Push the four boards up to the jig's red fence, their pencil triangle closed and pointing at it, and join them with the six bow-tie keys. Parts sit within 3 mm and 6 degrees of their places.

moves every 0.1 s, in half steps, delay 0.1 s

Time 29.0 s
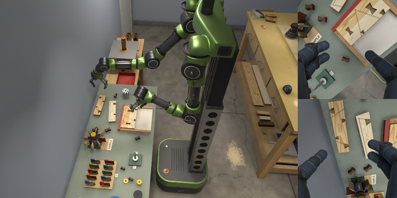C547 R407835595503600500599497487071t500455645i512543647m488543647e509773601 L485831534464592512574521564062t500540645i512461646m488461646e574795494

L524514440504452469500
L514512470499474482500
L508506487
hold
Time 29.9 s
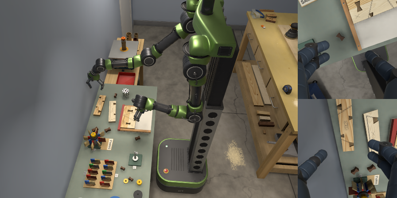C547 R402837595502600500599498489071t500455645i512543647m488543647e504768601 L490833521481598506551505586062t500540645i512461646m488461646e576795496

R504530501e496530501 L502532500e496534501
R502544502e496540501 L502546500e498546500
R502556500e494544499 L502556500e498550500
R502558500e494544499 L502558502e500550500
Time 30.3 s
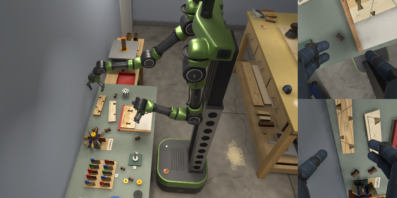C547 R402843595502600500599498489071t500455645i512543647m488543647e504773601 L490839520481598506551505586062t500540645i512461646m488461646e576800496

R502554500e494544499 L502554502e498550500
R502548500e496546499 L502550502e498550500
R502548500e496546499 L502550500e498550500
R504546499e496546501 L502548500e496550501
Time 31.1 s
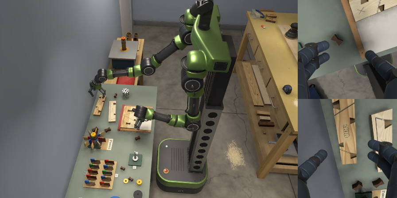C547 R402862595502600500599498489071t500455645i512543647m488543647e504790601 L490858521481598506551505586062t500540645i512461646m488461646e577817496

R502544500e498548498 L502546500e496550501
R504546499e496548499 L502548500e496552501
R504546499e498548500 L502546502e496552501
R502546500e496548501 L502546502e498550500
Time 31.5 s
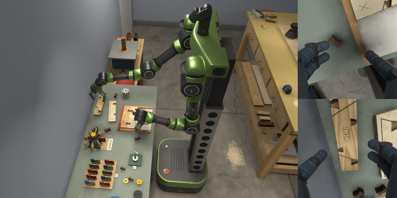C547 R402871595502600500599498489071t500455645i512543647m488543647e504799601 L490867520481598506551505586062t500540645i512461646m488461646e577826496

R502540500e498548500 L502540502e496552501
R502528502e498542500 L502530500e494544501
R502514502
hold
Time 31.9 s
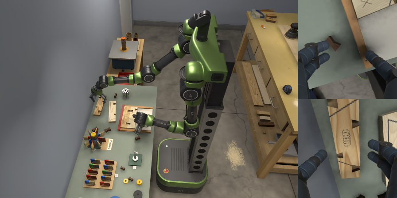C547 R402878595502600500599498489071t500455645i512543647m488543647e504808601 L490874521481598506551505586062t500540645i512461646m488461646e576835496

hold
hold
hold
R504524499t500501500
R504548497t500505500i500497500m500497500
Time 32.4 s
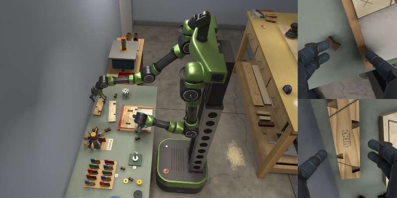C547 R402878595502600500599498489071t500455645i512543647m488543647e504809601 L490874521481598506551505586062t500540645i512461646m488461646e576836496

R504560497t500502500i500498500m500498500
R502552500t500505500i500496500m500496500
R502534502t500499500i500500499m500499500
R504518501t500504500i500496500m500496500
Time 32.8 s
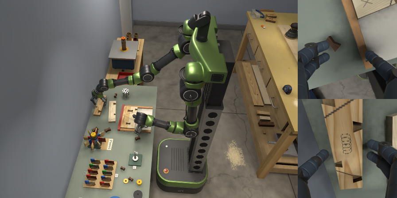C547 R402887594502600500599498489066t500458645i512541647m488542647e501806601 L490874521481598506551505586062t500540645i512461646m488461646e576836496

Rt500505500i500490500m500489500
hold
Rt500505500i500495500m500495500
Rt500501500i500496500
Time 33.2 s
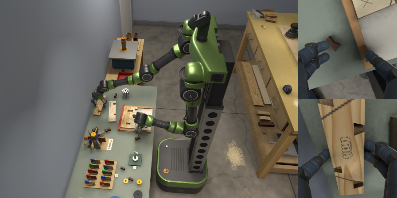C547 R402889594502600500599498489054t500463645i512534647m488534647e500805600 L490874521481598506551505586062t500540645i512461646m488461646e576836496

Rt500507499i500496499m500495499
Rt500514497i500490498m500489498
Rt500520495i500486496m500485496
Ri500486497
Rt500519496i500485497m500484497
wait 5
R502496500
hold
hold
R504466499 L504468499504498512500
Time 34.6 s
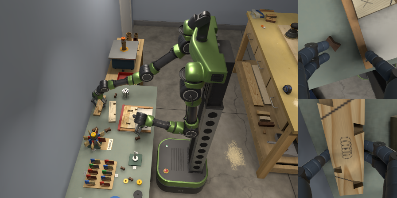C547 R402889594502600500599498489049t500466645i512532646m488532647e500805600 L490874521481598506551505586062t500540645i512461646m488461646e576836496

R512438496 L503436493509494521500
R546428483 L504420473509480519500
R588442467 L501424453509464507500
R621466454 L501456447505458493500
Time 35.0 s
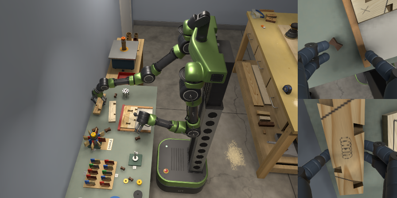C547 R404881593502600500599498489049t500466645i512532646m488532647e506811600 L490866519473596508547506588062t500540645i512461646m488461646e580835497

R636482448502498500500 L496488456502462486500
R644496445 L496508472500476486500
R645500443
R647500442500498498500 L501502496
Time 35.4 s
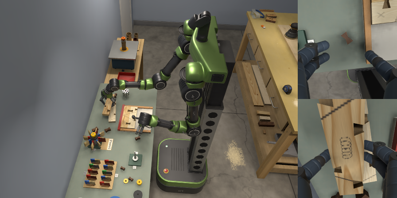C547 R426877585501600500599499490049t500466645i512532646m488532647e528826599 L489861511477597505526501597062t500540645i512461646m488461646e579835498

R647500442
R647500442
R647502442500498498500
R645502443
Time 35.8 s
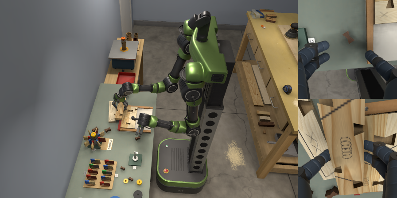C547 R451877575501600500600499491049t500466645i512532646m488532647e549834600 L489861510478597504525501597062t500540645i512461646m488461646e579835498

R646502445
R642502445
R636504448500498498500
R611510458
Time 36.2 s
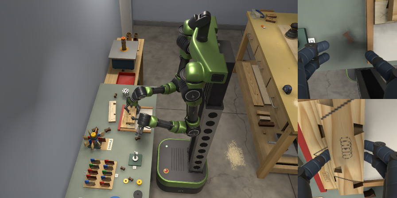C547 R477877565502600501600498491049t500466645i512532646m488532647e567837605 L489861510478597504525501597062t500540645i512461646m488461646e578835498

R584518468
R550516481
hold
hold
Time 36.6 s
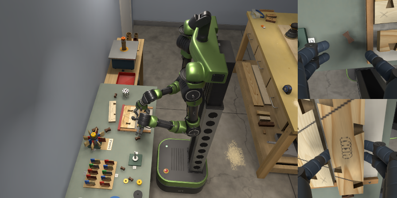C547 R493879559502600501600498492049t500466645i512532646m488532647e575836611 L489861511478597504525501597062t500540645i512461646m488461646e578835498

R502500500
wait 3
R502500500
hold
hold
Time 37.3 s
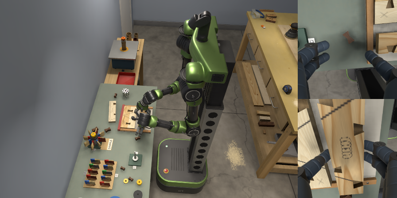C547 R493880558502600500600498492049t500466645i512532646m488532647e575836611 L489861511478597504525501597062t500540645i512461646m488461646e578835498

R500500500
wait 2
R502498500
R504500501
R505508503504500499500
R505516505506500499500
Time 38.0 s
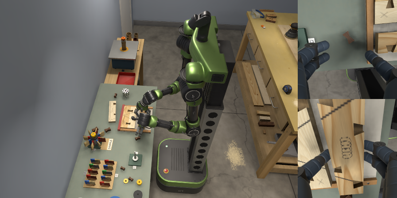C547 R493880558502600500600498492049t500466645i512532646m488532647e575836611 L489861511478597504525501597062t500540645i512461646m488461646e578835498

R503520504506500499500
R502518500504498499500
R501512494
R501508490498498500500
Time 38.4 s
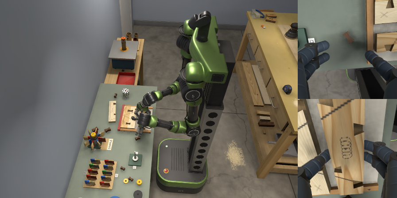C547 R494883559503600504600497492049t500466645i512532646m488532647e575836611 L489861511478597504525501597062t500540645i512461646m488461646e578835498

R501506492496498501500
R502508498494498501500
R502508500492498501500
R502508500t500511498i500490498m500490498
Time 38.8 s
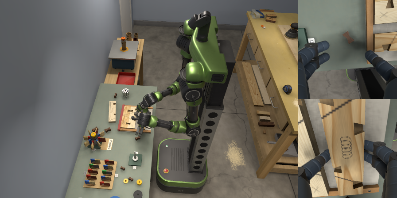C547 R494885558503600502600497494049t500466645i512532647m488532647e575836611 L489861511478597504525501597062t500540645i512461646m488461646e578835498

R502504500496498501500t500502500i500498500m500498500
Rt500499500i500501500m500501500
Rt500498500i500503500m500503500
Rt500497500i500504500m500504500
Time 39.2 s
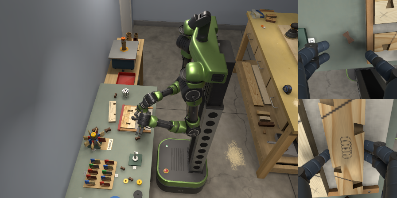C547 R494886558503600500600497495052t500464645i512533647m488533647e576836612 L489861511478597504525501597062t500540645i512461646m488461646e578835498

Rt500496500i500505500m500506500
Rt500496500
Rm500503500
Rt500499501
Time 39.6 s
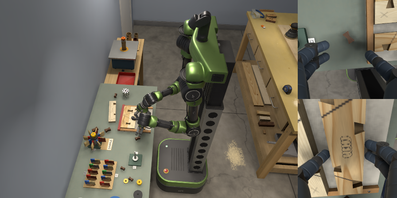C547 R493886558503600499600497495062t500460645i512539647m488539647e576836612 L489861510478597504525501597062t500540645i512461646m488461646e578835498

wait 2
R507492509501502520500
R510486515504504540500
R509480519505504550500
R497480519505502546500
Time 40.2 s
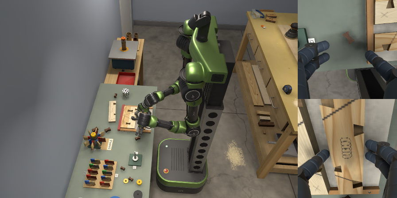C547 R494885559493600500600507494062t500460646i512539647m488539647e580836615 L489861510478597505525501597062t500540645i512461646m488461646e578835498

R478486513502502530500
R463494507
R460498500
R467500495
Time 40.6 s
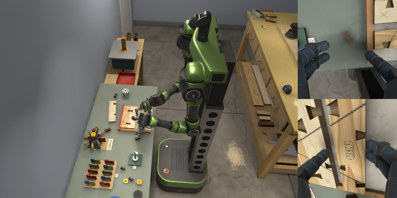C547 R491883562472596502596528493063t500460646i512539647m488540647e583835620 L490861511478597504525501597062t500540645i512461646m488461646e578835498

R483500496
R495500497
R510498499m500498500
R520498499i500498500
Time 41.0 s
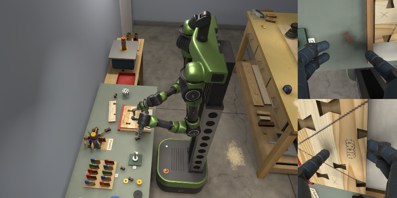C547 R486883561473596503596528493064t500460646i512541647m488541647e581835617 L489861510478597504525501597062t500540645i512461646m488461646e578835498

R518500499
R512500500
hold
hold
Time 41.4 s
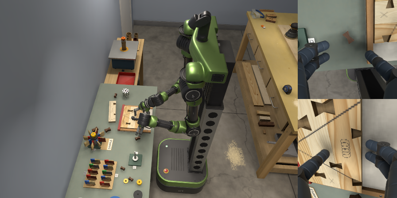C547 R489883561472596503596528493062t500460646i512539647m488539647e582835619 L489861511478597504525501597062t500540645i512461646m488461646e578835498

hold
hold
R502492500e500494500 L502492502e500494500
R502478500e500482500 L502478502e500482500
R502462500e500464500 L502462500e500466500
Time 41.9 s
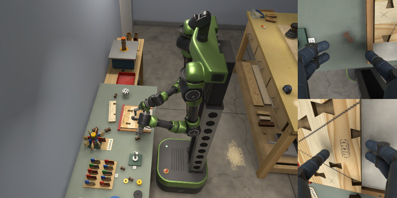C547 R489882561472596503596528493062t500460646i512539647m488539647e582835619 L489861511478597504525501597062t500540645i512461646m488461646e578835498

R500448500e500454500 L502448500e498454500
R500436500e500448500 L502436500e496450501
R502438500e500448500 L502438500e496448501
R502444500e502448502 L502444500e498448500
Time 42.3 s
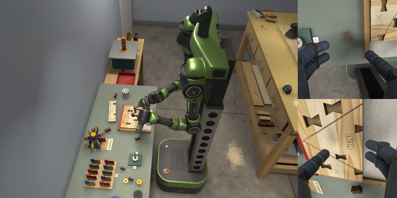C547 R489873561472596503596528493062t500460646i512539647m488539647e582828619 L489851511478597504525501597062t500540645i512461646m488461646e578828498

R502448500e502448502 L502448500e500448500
R502448502e502448502 L502448502e500448500
R502448502e502448502 L502448502e500448500
R502448500e502448502 L502448502e500448500
